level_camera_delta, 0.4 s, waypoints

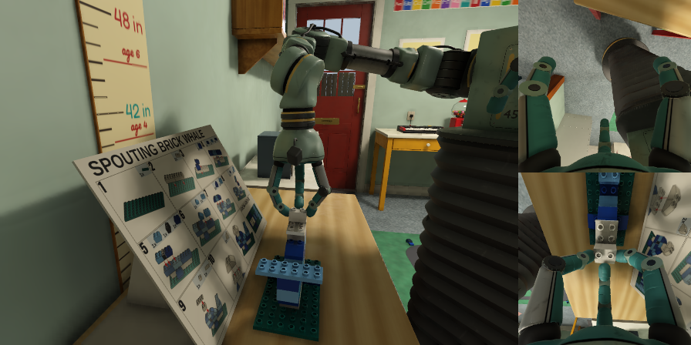R 76 202 484, 5 100 -4, -75 6 66, 19, tips 0 -24 146, 20 13 147, -4 2 138. L 362 9 308, 0 100 0, -53 0 85, 142, tips 0 82 147, 71 -41 147, -71 -41 147. Base. Camera 334, 0 27 96, 100 0 0

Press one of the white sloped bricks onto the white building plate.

R500507498508500498485t499514494i487481491m500500500 L500500500500501500500 B500500500
